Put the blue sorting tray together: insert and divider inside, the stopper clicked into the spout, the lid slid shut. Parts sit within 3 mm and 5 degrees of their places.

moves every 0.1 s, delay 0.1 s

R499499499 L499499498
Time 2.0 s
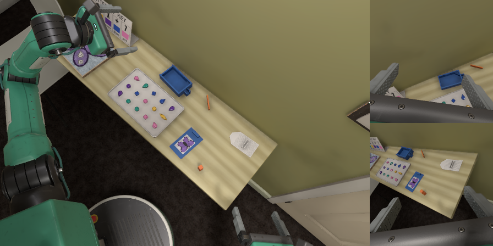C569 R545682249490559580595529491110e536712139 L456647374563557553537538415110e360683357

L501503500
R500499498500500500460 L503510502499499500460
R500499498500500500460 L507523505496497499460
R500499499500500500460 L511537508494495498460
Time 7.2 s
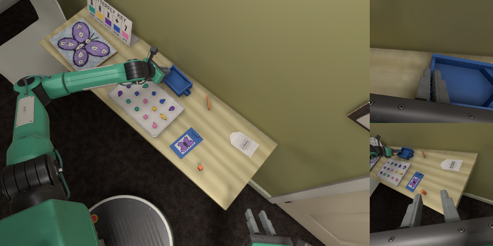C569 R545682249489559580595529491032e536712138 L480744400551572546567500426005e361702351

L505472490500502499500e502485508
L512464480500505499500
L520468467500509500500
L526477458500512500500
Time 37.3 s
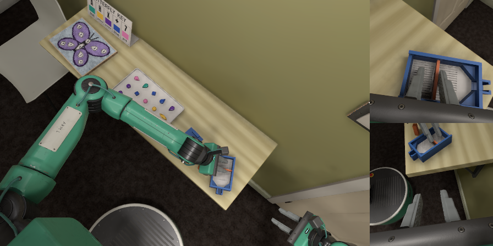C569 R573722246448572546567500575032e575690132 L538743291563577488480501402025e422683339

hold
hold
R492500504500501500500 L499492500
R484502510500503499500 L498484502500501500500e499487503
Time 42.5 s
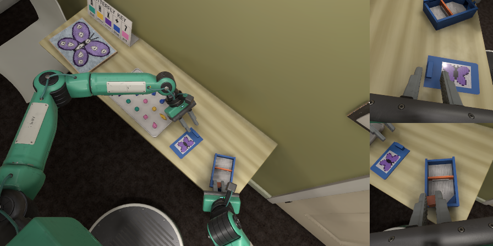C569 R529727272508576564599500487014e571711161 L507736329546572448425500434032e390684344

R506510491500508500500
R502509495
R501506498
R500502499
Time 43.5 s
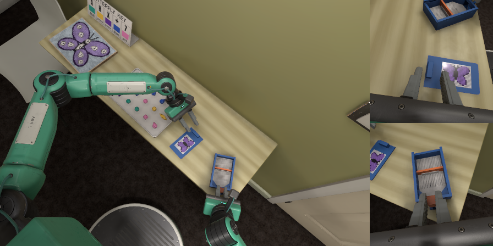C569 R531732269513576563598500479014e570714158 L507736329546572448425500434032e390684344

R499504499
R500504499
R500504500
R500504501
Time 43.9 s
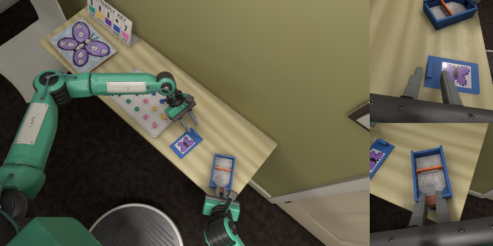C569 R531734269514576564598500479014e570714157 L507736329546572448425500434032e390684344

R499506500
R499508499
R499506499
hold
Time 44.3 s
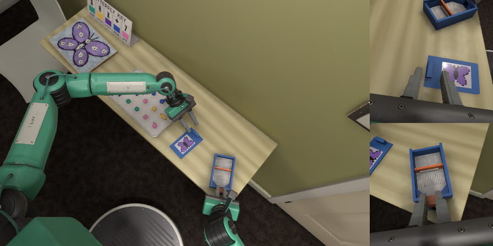C569 R530737270514576564598500479014e569715156 L507736329546572448425500434032e390684344

hold
hold
R500503499
R500508499
R500510500
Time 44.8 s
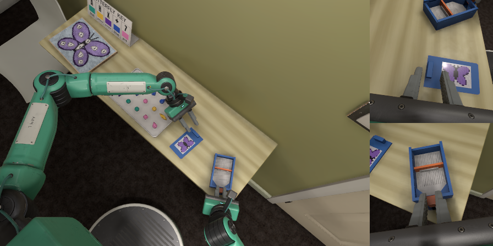C569 R531738270514576564598500479014e569715156 L507736329546572448425500434032e390684344

R499510501
R499509501
R500510501
R500512502
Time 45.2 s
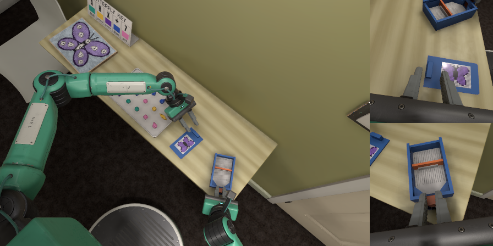C569 R531740270514575564598499479014e568716155 L507736329546572448425500434032e390684344

R500514503
hold
hold
R500509501
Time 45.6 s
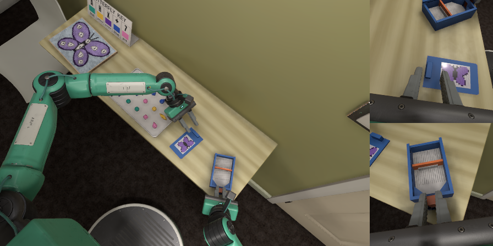C569 R531740270514575565598499479014e568717155 L507736329546572448425500434032e390684344

R500504499
R499500498
R499496498
R499495498
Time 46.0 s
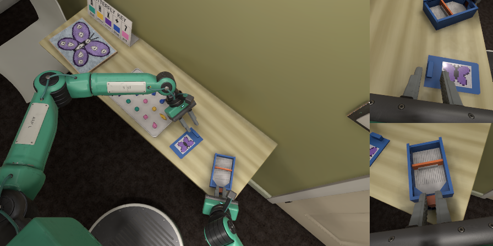C569 R531740270514576564598500479014e568717155 L507736329546572448425500434032e390684344

hold
hold
hold
R499501499 L503504495
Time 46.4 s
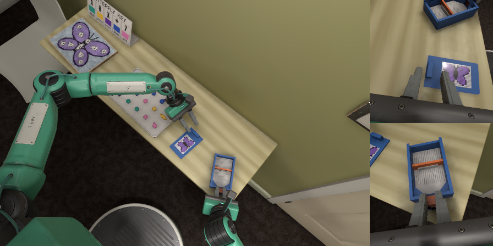C569 R531740270514576563598500479014e568716156 L507736329546572448425500434032e390684344

R499504499 L507509490
L510515487
R500501499 L510518488
L507517492
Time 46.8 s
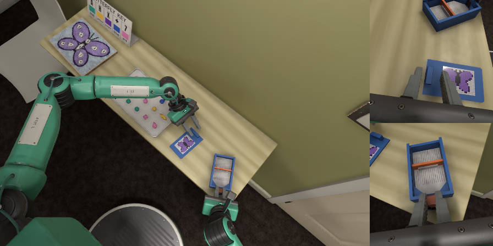C569 R530740270514575564598500479014e568717155 L510741325546572448425500434032e392686344

L502512497
L500506500
hold
hold
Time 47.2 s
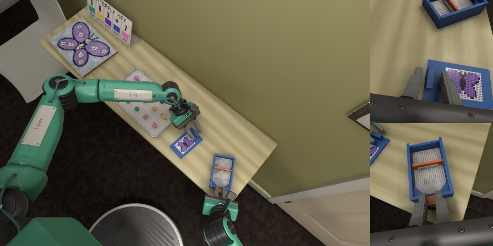C569 R530740270514576564598500479014e568717155 L511745324546572448425500434032e395689343

hold
L499499499500500499468
hold
hold
hold
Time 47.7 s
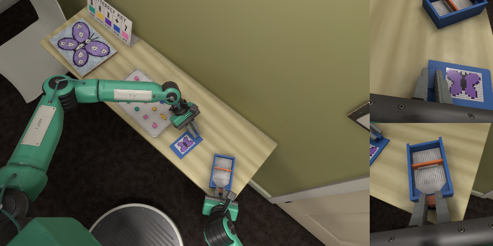C569 R530740270514576564598500479014e568717155 L511745324547572448425500434011e394689343

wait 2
L500492499
L502484500500499500500
L510473503500496500500
L519467505500492500500e512483503
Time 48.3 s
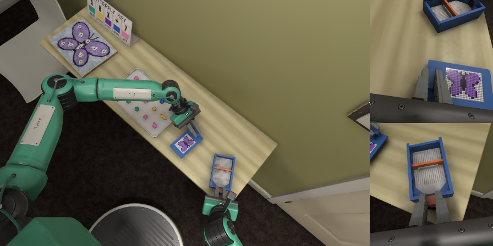C569 R530740270514576564598500479014e568717155 L513739325548572449427500432011e395686344

L533471508501488500500e522482502
L543481512501484500500
L547491514500482500500
L547496514500481500500
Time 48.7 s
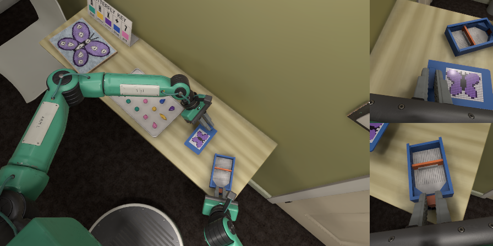C569 R531740270514576564598500479014e568717155 L529731329557572460442500418011e405680344

L544501512500482500500
L540503512501484499500
L533508510501487499500
L525512508500490499500
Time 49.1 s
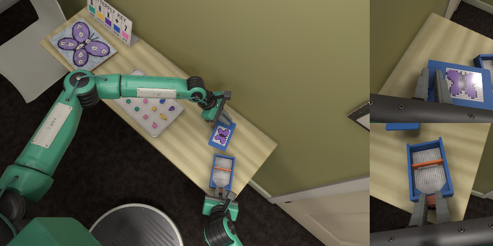C569 R531740270514576564598500479014e568717155 L546733334564572474462500407011e418679341

L514513504500494500500
L505511502500497500500
L500505500
hold
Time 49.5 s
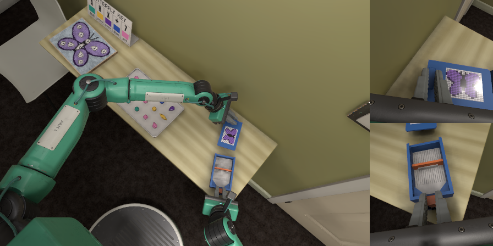C569 R531740270514576564598500479014e568717155 L550737336566572477468500405011e422681339

hold
hold
L498499495
L497499491
L495499487
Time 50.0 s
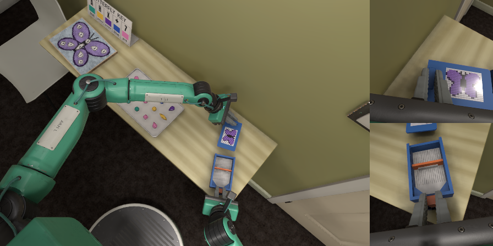C569 R531740270514576564598500479014e568716155 L550737334566572477468500405011e422681339

L495500485501501500500
L495500486e500495501
L497500490
L498503496
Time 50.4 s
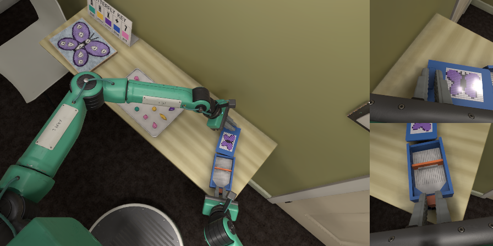C569 R531740270514576564598500479014e568716155 L548738329566572478467501406011e420679340

L499506498
L502504498
L503502496
L500501495501497500500
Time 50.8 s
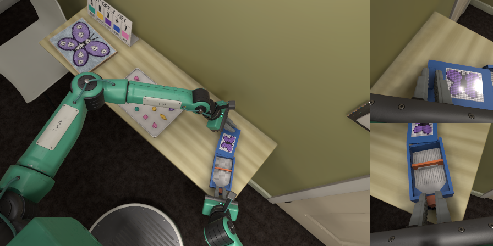C569 R531740270514576564598500479014e568716155 L549739328566572477467500406011e421680340

L495500495501495500500
L491499493501493500500
L490498492501493500500
L493498494
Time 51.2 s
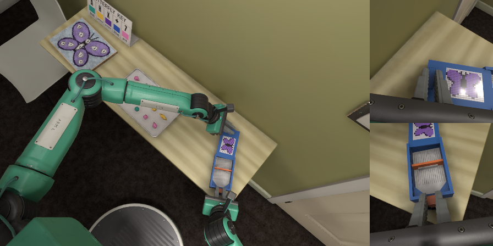C569 R531740270514576564598500479014e568716155 L546739326567572484476501403011e419676341

L497499497500499500500
hold
L499499499
L498499498
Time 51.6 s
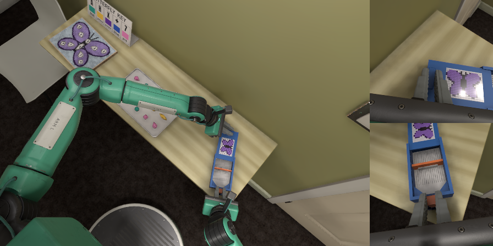C569 R531740269514576564598500479014e568716155 L546739325568572484477501403011e419675341

L496498493500499500500
L494498486
L493498477500499500500
L492498471e503492500
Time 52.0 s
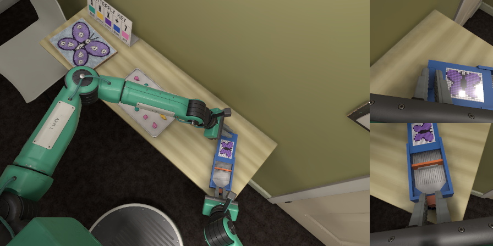C569 R530740269513576564598500480014e568716155 L545739322568572486478501402011e418674342

L492498468e502493500
L492498466e504498499
L492498466e503501499
L492498467e503502499
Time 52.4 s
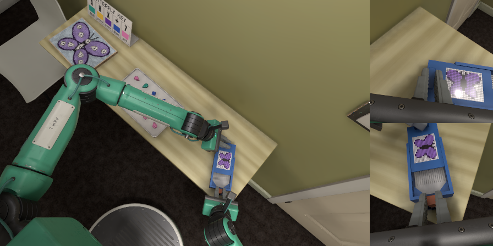C569 R530740269513576564598500480014e568716155 L542739309568572487479502402011e419671342

L493498471498501500500e503502499
L494498476
L495498482
L496498487
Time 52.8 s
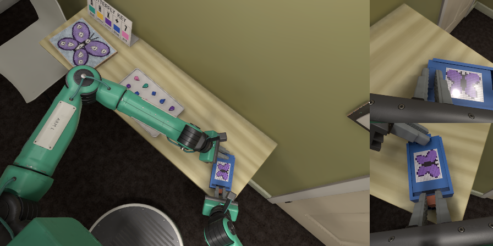C569 R530740269513576564598500480014e568716155 L540739300568572487479501402011e420673341

L497498492
hold
hold
R500500502500500500520 L499498495499501500520
hold
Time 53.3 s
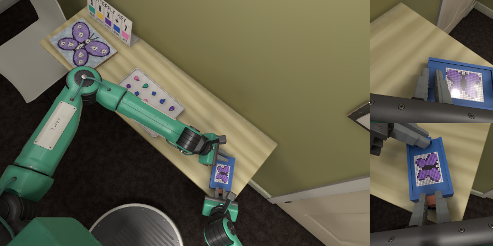C569 R530740269513576564598500479014e568716155 L539739299568572487480501402011e420673341

hold
hold
L498498500
R499494499 L498493500
